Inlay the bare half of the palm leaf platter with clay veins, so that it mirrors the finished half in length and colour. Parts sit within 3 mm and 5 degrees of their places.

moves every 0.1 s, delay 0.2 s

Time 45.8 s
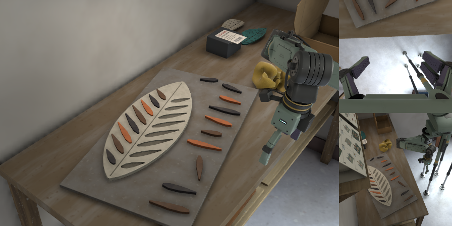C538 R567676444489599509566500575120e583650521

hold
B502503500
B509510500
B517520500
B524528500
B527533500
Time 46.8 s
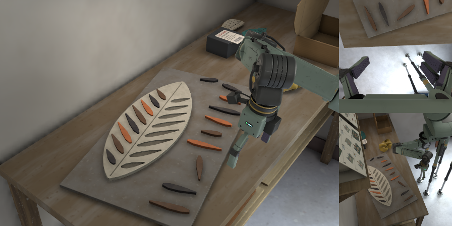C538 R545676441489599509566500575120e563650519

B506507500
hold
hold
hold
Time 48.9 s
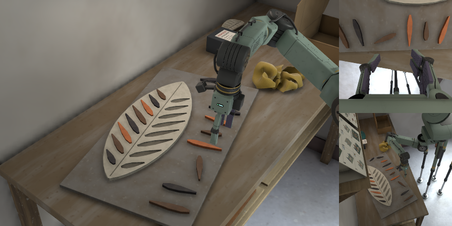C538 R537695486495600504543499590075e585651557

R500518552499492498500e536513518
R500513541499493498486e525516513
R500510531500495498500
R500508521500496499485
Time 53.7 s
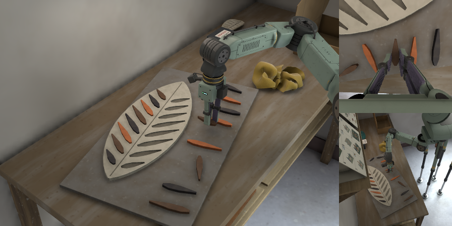C538 R534714524500600500565500576019e611663571

R481496530501549500500
R481497529501550501500e495492497
R482498529501549501500e496491497
R482498529500549501500e493491496
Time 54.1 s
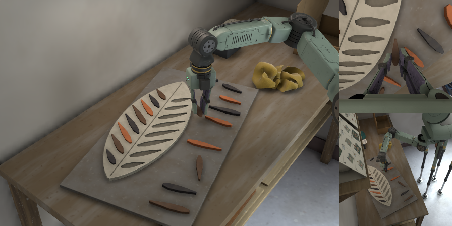C538 R526712537501600500599499516019e610660570

R482499529500549501500e492493496
R482500529501548500500e491495496
R482501527501546500500e489495495
R484502524501541501500e490497496
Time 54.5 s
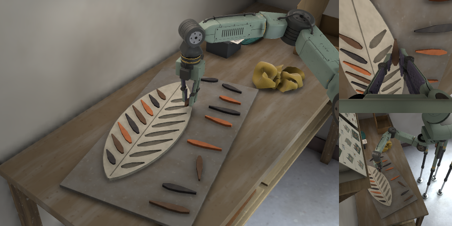C538 R518712549500600500583500444019e607656569

R487503521501535501500e492500497
R491504515500525500500e493499497
R493505511500518500500e494501498
R496506506501510501500
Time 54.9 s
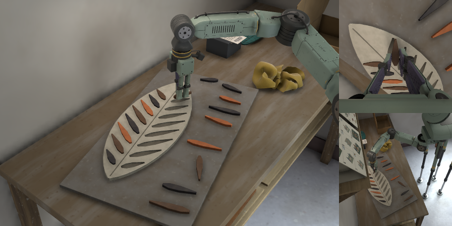C538 R512713559500600500539500408019e602655567

R499507502500505501500
R500506501500502500500
R500506500
R500505499
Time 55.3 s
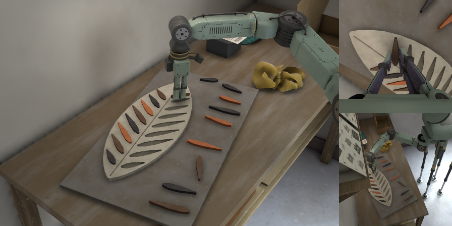C538 R510715561499600500526500403019e601656567

R500504499
R500503500
hold
hold
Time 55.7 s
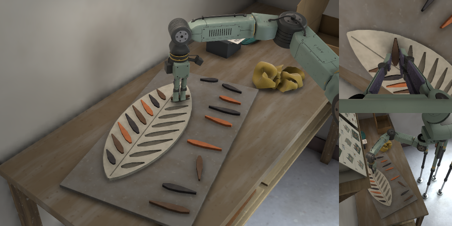C538 R510717561500600500526500403019e601657567

hold
R500500500
R500501500
R500503500
R500505500
R500505500
R500504500
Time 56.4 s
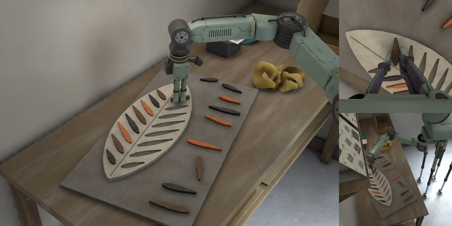C538 R510718561500600500526500403019e601658567

hold
R500501500
hold
hold
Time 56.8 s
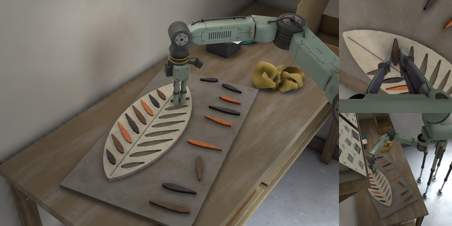C538 R510720561500600500526500403019e601659567

R500500500500500500510
R500500500500500500508
hold
R500500500
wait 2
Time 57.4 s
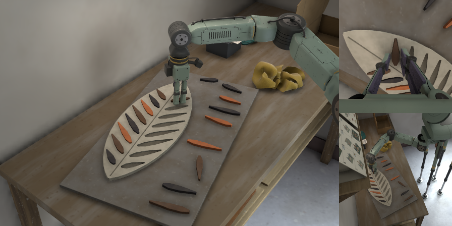C538 R510720561500600500526500403027e600659567

R500494500
R500488500500500500506
R501486501500501500500
R503490501500502500500e503491499
R509492504500505500500
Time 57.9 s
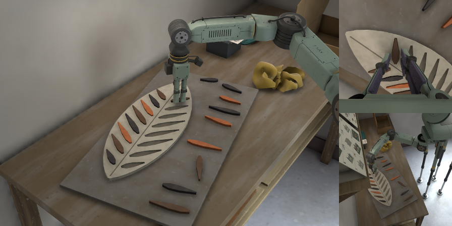C538 R510717561500600500526500403027e601658567

R517493508500509500500
R527494513500515500500
R536495516500520500500e536492508
R545496521499525500500e545490507
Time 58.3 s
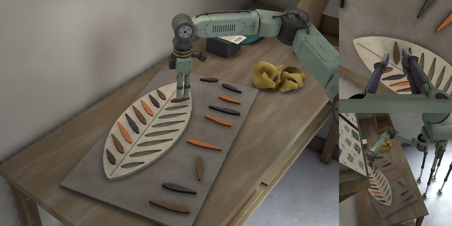C538 R514713563500600501518501402033e605655568

R552497524499528500500e552492506
R554499525500529500500e552493503
R555500525500530499500e552491499
R548501522499526499500e543494497
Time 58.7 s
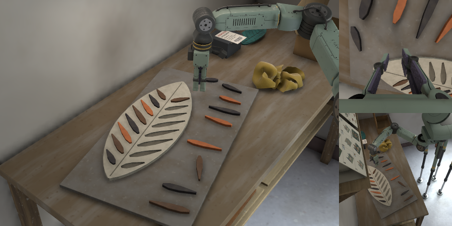C538 R533712572499600500483500401033e623651571

R541502520499523499500e537496496
R530504514499517500500e527499496
R521506509500512500500
R512507506500507499500
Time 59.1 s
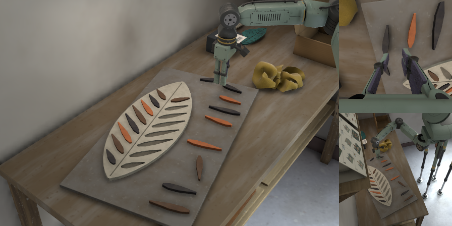C538 R554712582499600500446500416033e644649570

R505508503
R502509501
R501508500
R500505500
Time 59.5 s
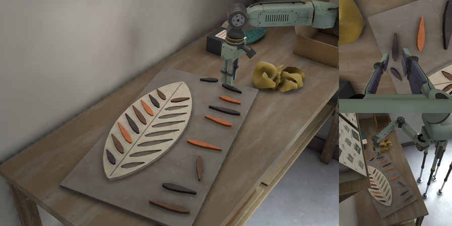C538 R560715585500600500436500423033e649650570

hold
hold
hold
R500504500
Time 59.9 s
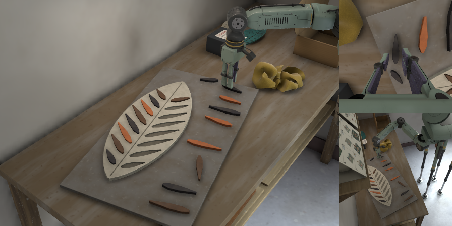C538 R560717585500600500436500423033e649651570

R500508499
R500509499
R500508500
R500506500
R500503500
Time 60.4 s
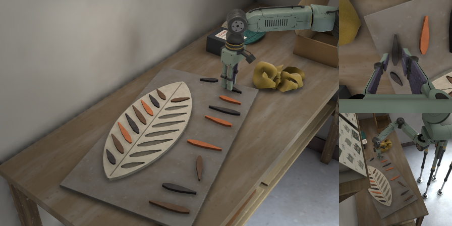C538 R560720585500600500436500423033e649652570

hold
R500500500500500500494
hold
hold
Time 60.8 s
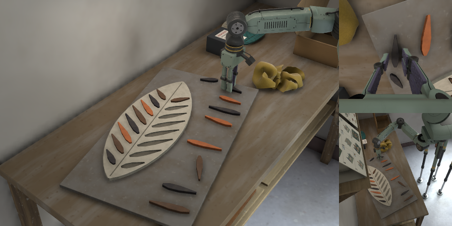C538 R560722585500600500436500423033e649653571

hold
R500500500500500500487
hold
hold
